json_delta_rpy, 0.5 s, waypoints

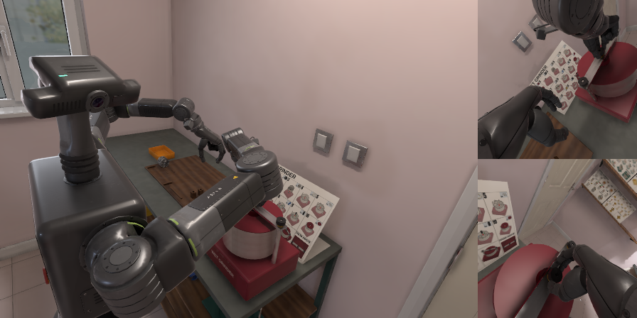R 491 12 289, -1 0 -100, 21 -98 0, 24, tips 16 29 124, 24 68 125, 6 68 125, -10 40 64, -21 39 58. L 462 259 346, 0 0 -100, -88 48 0, 41, tips 15 -19 124, 24 -75 126, 7 -75 125, -10 -40 66, -22 -39 60. Base. Camera -61 -550 812, 58 70 -43, 79 -60 8

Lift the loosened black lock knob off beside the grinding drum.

{"right": {"position": {"x": -0.3, "y": -0.5, "z": 0.2}, "rotation": {"roll": 0.2, "pitch": -0.4, "yaw": 63.1}, "grip": 0.09, "thumb": {"thumb_x": 0.3, "thumb_y": 19.4, "thumb_z": -6.9}, "index": {"index_x": -1.8, "index_y": -12.4, "index_z": -3.3}, "middle": {"middle_x": 0.0, "middle_y": -10.2, "middle_z": -3.6}, "ring": {"ring_x": 0.0, "ring_y": 0.0, "ring_z": -4.2}, "little": {"little_x": 0.3, "little_y": 0.8, "little_z": -4.2}}, "left": {"position": {"x": -0.3, "y": -0.9, "z": 0.9}, "thumb": {"thumb_x": 0.1, "thumb_y": 0.2, "thumb_z": 0.0}, "index": {"index_x": 0.1, "index_y": 0.6, "index_z": 0.0}, "middle": {"middle_x": 0.3, "middle_y": 0.1, "middle_z": 0.2}, "ring": {"ring_x": -0.3, "ring_y": 0.0, "ring_z": 0.6}, "little": {"little_x": 0.5, "little_y": -0.2, "little_z": 0.1}}}
